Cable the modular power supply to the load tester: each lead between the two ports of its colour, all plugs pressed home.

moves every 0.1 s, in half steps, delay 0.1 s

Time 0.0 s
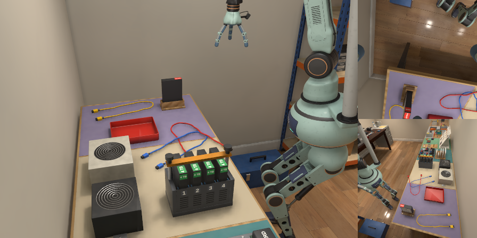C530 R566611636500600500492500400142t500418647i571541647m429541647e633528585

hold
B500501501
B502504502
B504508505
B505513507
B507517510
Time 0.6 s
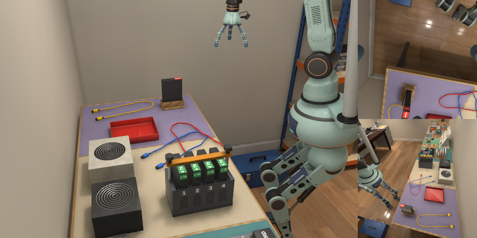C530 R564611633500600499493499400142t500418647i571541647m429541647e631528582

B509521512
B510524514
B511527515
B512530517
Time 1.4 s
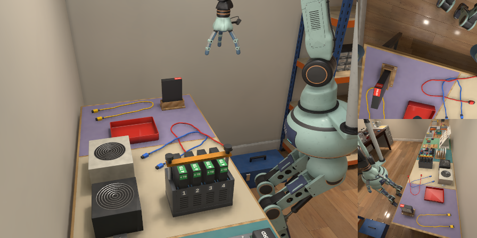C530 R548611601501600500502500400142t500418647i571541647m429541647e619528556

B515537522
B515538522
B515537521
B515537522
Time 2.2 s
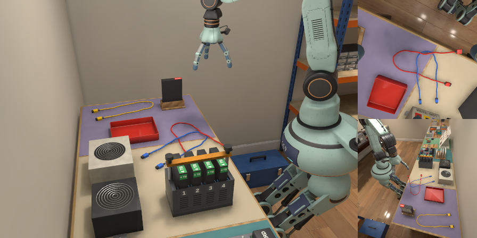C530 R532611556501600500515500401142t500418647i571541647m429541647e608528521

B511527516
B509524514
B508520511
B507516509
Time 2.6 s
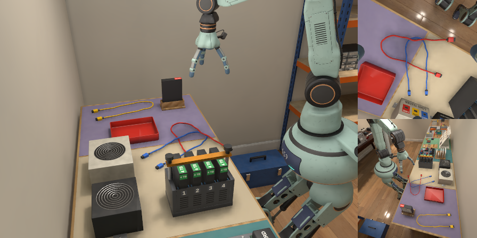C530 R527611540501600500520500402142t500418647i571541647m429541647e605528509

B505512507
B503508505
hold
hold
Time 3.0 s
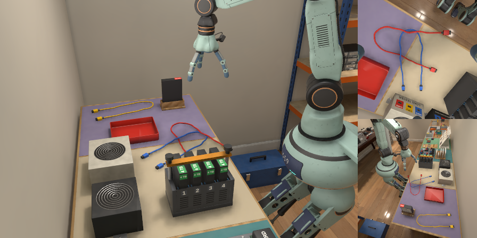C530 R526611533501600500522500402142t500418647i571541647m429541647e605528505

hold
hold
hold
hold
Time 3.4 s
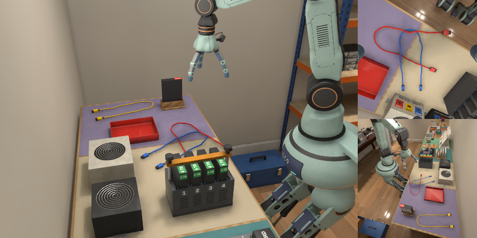C530 R526611534501600500521500402142t500418647i571541647m429541647e605528505

hold
R483510475500506500500
R463520446498514499500
R443528424498526499500
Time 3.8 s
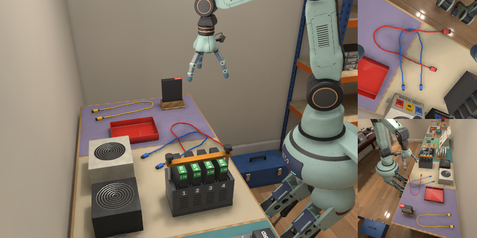C530 R523612530501600500518500402142t500418647i571541647m429541647e602528505

R427532415496538501500
R420534410495544503500
R418536409495548503500
R418536411493550502500
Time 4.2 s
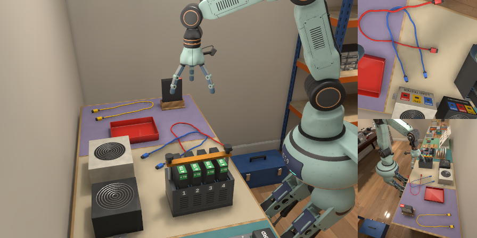C530 R508619511500600498489498401142t500418647i571541647m429541647e588534504

R420534418493548502500
R420534418494548504500
R421536421494550504500
R422536423494550504500
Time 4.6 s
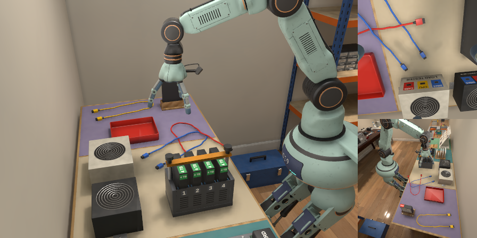C530 R491626493498600495455494411142t500418647i571541647m429541647e574542500

R423536428494550504500
R426534431496548505500
R430534432496548505500
R436536434496548505500
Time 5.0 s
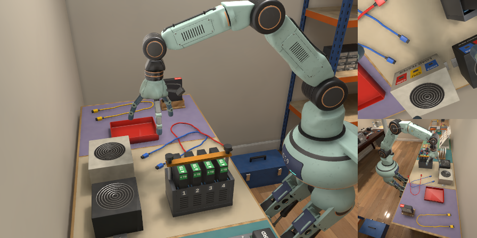C530 R474634477493600494425491434142t500418647i571541647m429541647e561555493

R444538435496548505500
R456540430496546505500
R471542429498542506500
R486546422498530506500
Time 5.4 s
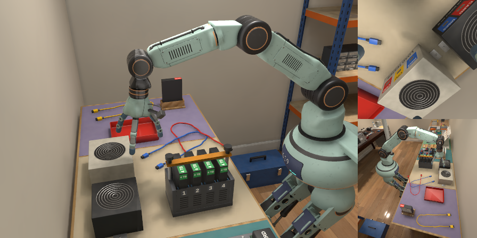C530 R463642462489599495408488464142t500418647i571541647m429541647e553567485

R498548411499516504500
R507550410
R510550415
R513544429
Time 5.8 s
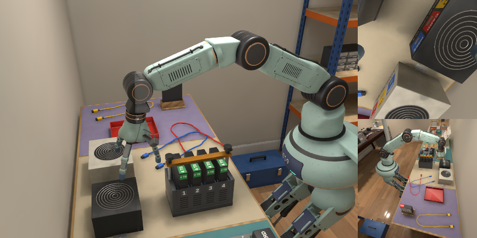C530 R463653444487599497404486474142t500418647i571541647m429541647e551575476

R513538441
R512528458
R509520473
R504510487
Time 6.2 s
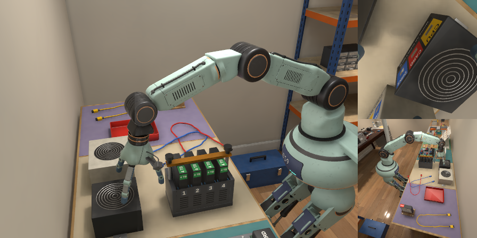C530 R466661432487599497404486474142t500418647i571541647m429541647e551579470

hold
hold
hold
hold
R506500502
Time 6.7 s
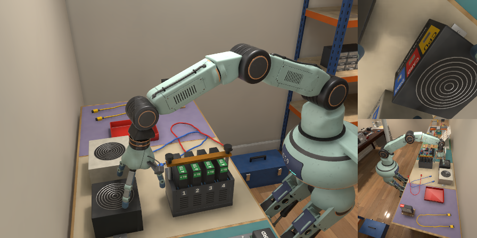C530 R466662431486599496404486474142t500418647i571541647m429541647e551580470

R514500503
R518498504
R515500505
R513500504
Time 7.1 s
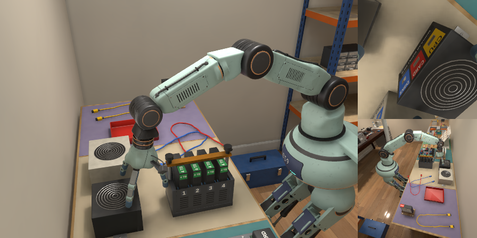C530 R469661432486599496404486474142t500419647i571541647m429541647e553575471

R515500505
R520502504
R521502505t500493497
Rt500489496
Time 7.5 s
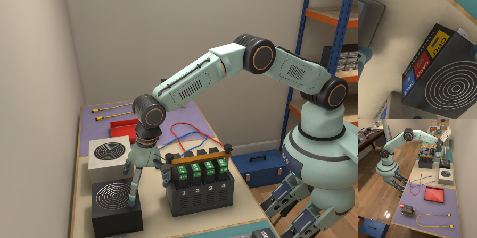C530 R471661432486599496404486474140t500430651i571541647m429541647e554572472

Rt500484494
Rt500480493
Rt500478491
R511506504t500491498
Rt500481492
Rt500473487
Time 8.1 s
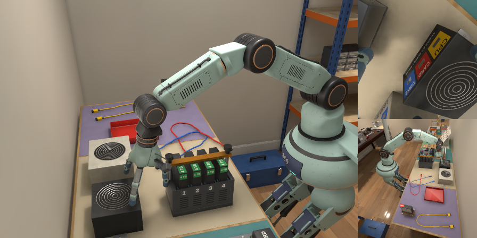C530 R472661433487599496404486474140t500429651i571541647m429541647e554572472

Rt500467483
Rt500463479
Rt500464478
Rt500465478
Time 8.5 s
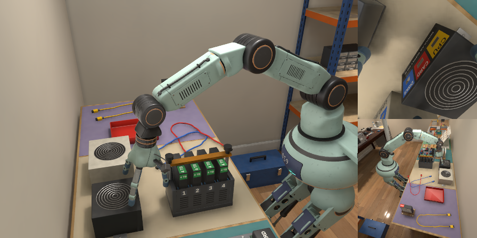C530 R470661432486599496404485474142t500425648i571541647m429541647e554572472

Rt500464478
Rt500462478
Rt500460476
hold
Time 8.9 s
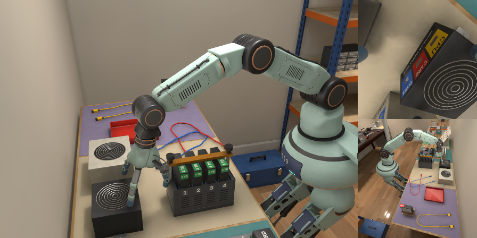C530 R470661432485599496405485474142t500419646i571541647m429541647e554572472

Rt500464474
Rt500466475
Rt500468477
Rt500472481
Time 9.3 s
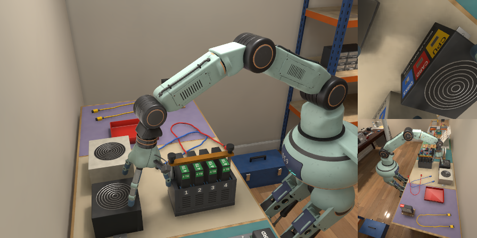C530 R470662432485599496405484474142t500414645i571541647m429541647e554572472

Rt500475484
Rt500479488
Rt500482490
R518500504t500484491
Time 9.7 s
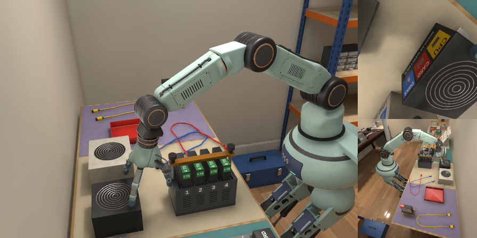C530 R471661433484599496405484474142t500415646i571541647m429541647e555571472

R521500505t500485492
R528500505
R532502506t500482489
R534504507t500476485
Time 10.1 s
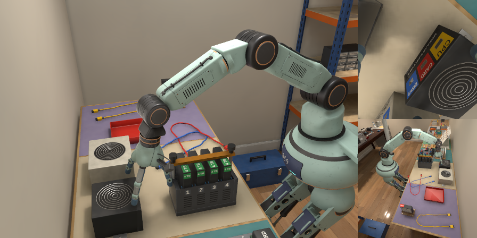C530 R473661433485599496405484474142t500422649i571541647m429541647e556568473

R537506508t500471481
R541506510t500466479
R543506510
R543506510t500459479
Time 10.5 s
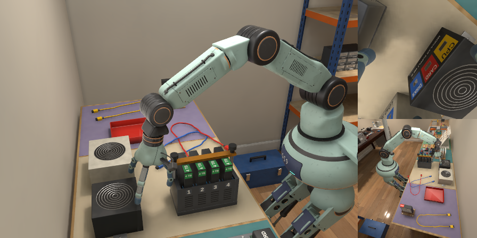C530 R475661434485599496405485474137t500434650i571541647m429541647e558566473

R541506510t500454478
Rt500451475
Rt500452474
Rt500455472
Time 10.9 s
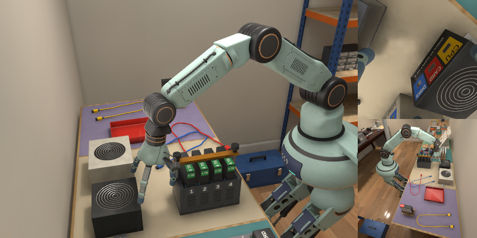C530 R477661434486599496405485474142t500426650i571541647m429541647e558565473

Rt500459474
Rt500463476
Rt500465477
Rt500467478
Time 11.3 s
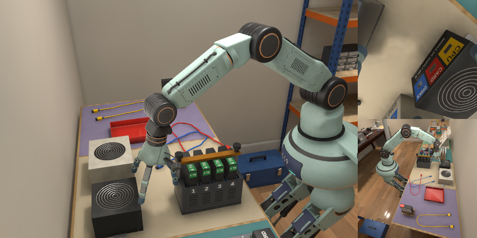C530 R478661434485599496405485474142t500422649i571541647m429541647e559564474

Rt500465478
R523502506t500468480
R530500506t500473485
R535500508t500477489
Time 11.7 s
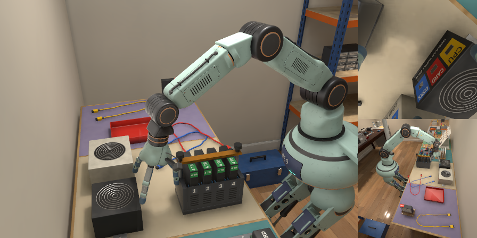C530 R478661435484599496405484474142t500421647i571541647m429541647e559564474

R539500509t500483493
R537500508t500486495
R532502506t500481492
Rt500473487
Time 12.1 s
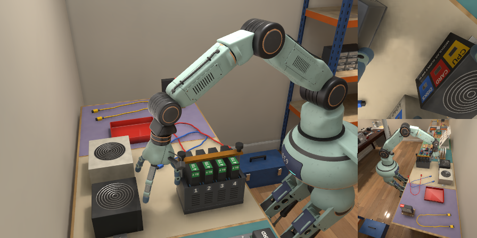C530 R481661435486599496405485474138t500431651i571541647m429541647e560562474

Rt500465482
Rt500463480
Rt500463480
hold
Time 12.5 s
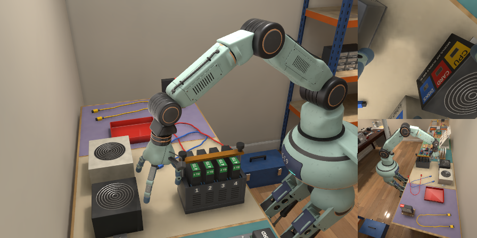C530 R481661435486599496405485474140t500429649i571541647m429541647e560562474

Rt500461479
Rt500458477
Rt500457475
R516498503t500460475
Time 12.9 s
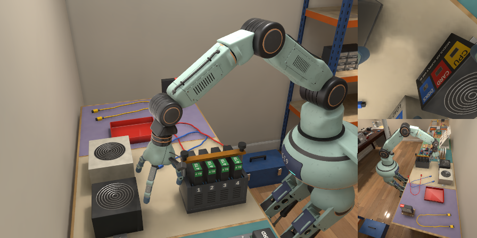C530 R481662435485599496405484474142t500420647i571541647m429541647e561562474

R504498499t500463473
R495496496t500467476
R493496496t500473481
R498496499t500484490
